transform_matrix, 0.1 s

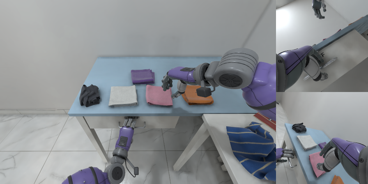R 515 -125 972, 17 11 -98, 80 56 20, 27, tips 15 26 124, 21 67 125, 4 68 125, -13 68 122. L 504 27 723, 80 -19 -57, -56 13 -82, 40, tips 15 -20 125, 21 -74 125, 4 -74 126, -13 -75 121. Base. Head 0 43. Camera 180 0 1282, 73 0 -68, 0 -100 0
right matrix: -0.569 0.804 0.172 0.515 0.823 0.558 0.111 -0.125 -0.006 0.205 -0.979 0.972; gripper: 0.027; thumb: 0.015 0.026 0.124; index: 0.021 0.067 0.125; middle: 0.004 0.068 0.125; ring: -0.013 0.068 0.122
left matrix: -0.229 -0.556 0.799 0.504 -0.973 0.130 -0.188 0.027 0.001 -0.821 -0.571 0.723; gripper: 0.040; thumb: 0.015 -0.020 0.125; index: 0.021 -0.074 0.125; middle: 0.004 -0.074 0.126; ring: -0.013 -0.075 0.121
base: 0.000 0.000 0.000
head: -0.001 0.751

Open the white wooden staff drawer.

right matrix: -0.569 0.804 0.172 0.515 0.823 0.558 0.112 -0.125 -0.006 0.205 -0.979 0.972; gripper: 0.026; thumb: 0.015 0.025 0.124
left matrix: -0.229 -0.558 0.798 0.506 -0.973 0.130 -0.189 0.027 0.001 -0.820 -0.573 0.721; thumb: 0.015 -0.019 0.125; index: 0.021 -0.074 0.126
